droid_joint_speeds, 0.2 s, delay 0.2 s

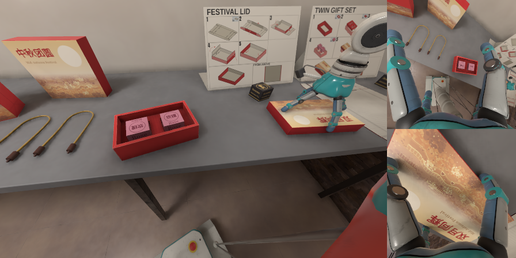R joints 19 99 -64 110 -97 44 -43, 257 -543 24, 0 1 -100, -43 -90 0, 126, tips 0 -98 105, 69 0 123, 0 99 106, -78 0 119. L joints 122 86 -100 137 -89 52 44, 400 198 379, 51 -31 -80, 63 -50 59, 126, tips 0 72 123, 96 0 108, 0 -73 123, -95 0 110. Torso joints 557. Base. Head -29 46. Camera 147 -39 293, 61 -33 -72, -48 -88 0

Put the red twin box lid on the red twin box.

[0.01, 0.04, 0.01, 0.01, 0.05, 0.01, -0.03, 0.00, 0.000, 0.000, 0.000, 0.000, 0.000, 0.000, 0.000, 0.000, 0.000, 0.000, 0.000, 0.000, 0.00, 0.00, 0.00, 0.00, 0.00, 0.00, 0.00, 0.00, 0.000, 0.000, 0.000, 0.000, 0.000, 0.000, 0.000, 0.000, 0.000, 0.000, 0.000, 0.000, 0.000, 0.000, 0.000, 0.00, 0.00, 0.00]
